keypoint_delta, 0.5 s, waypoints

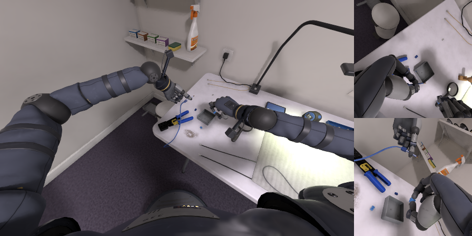R 182 434 378, -7 91 42, -58 -38 72, 0, tips 18 36 106, 19 56 108, 6 44 64, -10 42 57, -22 41 52. L 56 383 424, 85 49 -19, 24 -68 -70, 0, tips 15 -39 124, 17 -52 126, 6 -45 63, -10 -43 56, -22 -42 51. Base. Head -6 52. Camera 1319, 0 78 62, 100 0 0

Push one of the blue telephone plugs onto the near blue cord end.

R466461532496458571495441570t500503499i501497499m500500500r500500500l500500500 L500500500t502491497i501509496m500500500r500500500l500500500 B500500500
